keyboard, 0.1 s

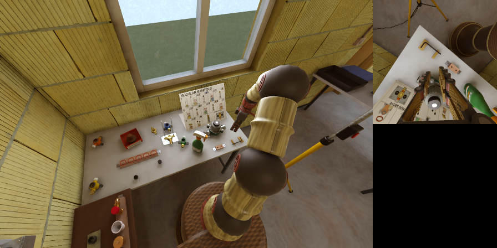R 341 783 577, -10 99 -3, -47 -7 -88, 24. Base. Camera 942, 0 79 61, 100 0 0

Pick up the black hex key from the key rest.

> d10 f1 s6 i1 q8 j1
